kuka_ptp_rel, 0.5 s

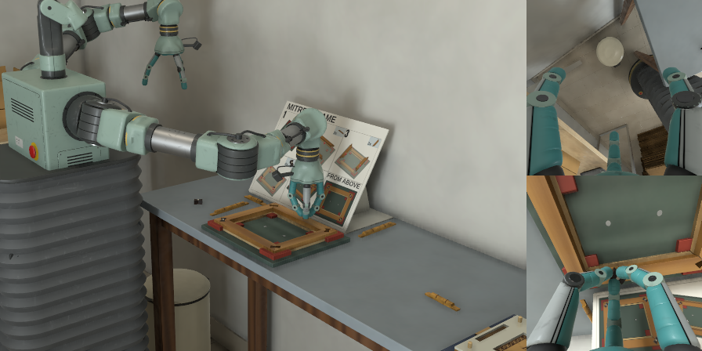R joints 75 64 -72 85 -135 115 112, 497 -466 63, 0 1 -100, 64 77 1, 8, tips 0 -11 146, 11 6 146, -11 6 146. L joints 119 38 -100 85 -112 125 -87, 521 242 291, 0 0 -100, 0 -100 0, 142, tips 0 82 147, 71 -41 147, -71 -41 147. Torso joints 321. Base. Camera -767 -1906 816, 58 75 -32, 79 -61 1

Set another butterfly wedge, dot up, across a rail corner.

R: PTP_REL {A1 -0.07, A2 -1.07, A3 -0.53, A4 -10.91, A5 0.53, A6 -2.45, A7 -7.31}
R: GRIP(0.0)
L: PTP_REL {A1 0.02, A2 0.04, A3 0.01, A4 0.07, A5 0.00, A6 0.00, A7 0.02}
